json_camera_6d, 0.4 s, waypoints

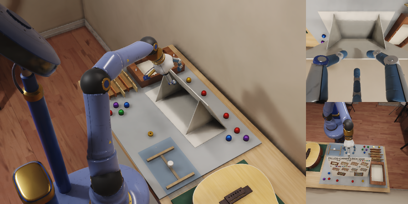R 85 -118 1669, 41 38 83, -13 -87 47, 56, tips 0 -36 147, 31 18 147, -31 18 146. Base. Camera 1441, 0 -68 -73
{"arm": {"position": [0.085, -0.118, 1.669], "rotation": [-0.901, 0.300, 0.313, -0.129, -0.875, 0.467], "gripper": 0.056, "thumb": [0.000, -0.036, 0.147], "index": [0.031, 0.018, 0.147], "middle": [-0.031, 0.018, 0.146]}, "base": [0.000, 0.000, 0.000]}

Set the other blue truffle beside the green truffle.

{"arm": {"position": [0.087, -0.118, 1.668], "rotation": [-0.899, 0.301, 0.318, -0.129, -0.876, 0.465], "gripper": 0.056, "thumb": [0.000, -0.036, 0.147], "index": [0.030, 0.018, 0.147], "middle": [-0.031, 0.018, 0.146]}, "base": [0.000, 0.000, 0.000]}
